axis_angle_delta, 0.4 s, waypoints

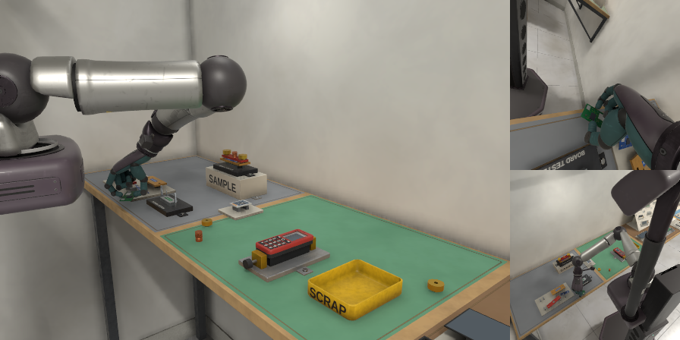R 277 299 28, 0 0 -100, -89 46 0, 16, tips 17 25 107, 17 67 108, 6 44 64, -10 41 56, -22 41 51. Base. Camera 114 -811 379, 42 87 -25, 90 -44 -1

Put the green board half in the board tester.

position: 2.8 -1.4 4.3; rotation: -0.03 0.02 1.00 17.5; gripper: 0.1; thumb: 0.1 0.5 -0.3; index: 0.1 -0.6 -0.3; middle: 0.0 0.1 -0.1; ring: 0.0 0.2 -0.1; little: 0.0 0.0 0.0
base: 0.1 0.1 0.0
